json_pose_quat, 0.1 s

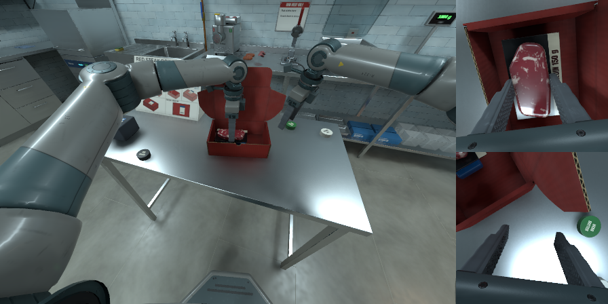R 705 -204 121, 17 11 -98, 77 -63 7, 74. L 666 27 71, 0 0 -100, 100 -1 0, 56. Base. Head 4 45. Camera 138 4 486, 70 5 -71, 8 -100 0
{"right": {"position": [0.705, -0.204, 0.121], "rotation": [0.011, -0.898, -0.429, -0.102], "gripper": 0.074}, "left": {"position": [0.666, 0.027, 0.071], "rotation": [0.003, -0.711, -0.703, 0.000], "gripper": 0.056}, "base": [0.000, 0.000, 0.000], "head": [0.075, 0.781]}

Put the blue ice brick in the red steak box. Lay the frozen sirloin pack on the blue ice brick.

{"right": {"position": [0.761, -0.246, 0.108], "rotation": [0.021, -0.929, -0.346, -0.127]}, "left": {"position": [0.666, 0.027, 0.039], "rotation": [-0.001, -0.711, -0.703, 0.001], "gripper": 0.046}}
